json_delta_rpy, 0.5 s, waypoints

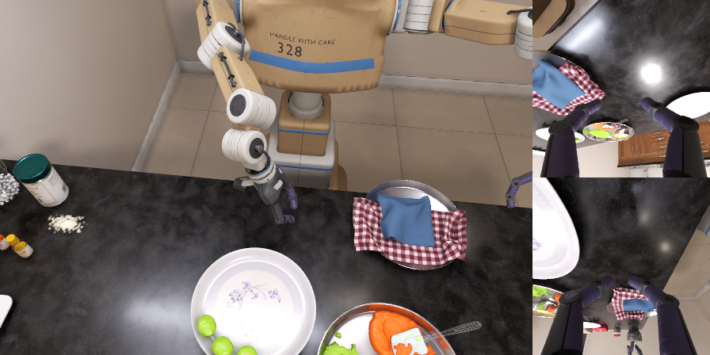R 553 -16 90, 4 44 -90, -99 11 1, 21, tips 0 -19 146, 0 18 147. L 528 501 147, 36 -21 -91, 49 87 0, 59, tips 0 38 146, 0 -38 146. Camera 1024 -19 867, -58 -7 -81, -11 99 0

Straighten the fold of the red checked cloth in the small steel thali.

{"right": {"position": {"x": -0.3, "y": -0.3, "z": -0.4}, "index": {"index_x": 0.0, "index_y": 0.6, "index_z": 0.1}}, "left": {"position": {"x": -1.5, "y": -0.6, "z": -2.0}, "rotation": {"roll": 0.0, "pitch": 0.1, "yaw": 0.1}, "thumb": {"thumb_x": 0.0, "thumb_y": 0.1, "thumb_z": -0.1}, "index": {"index_x": 0.0, "index_y": -0.7, "index_z": -0.1}}}
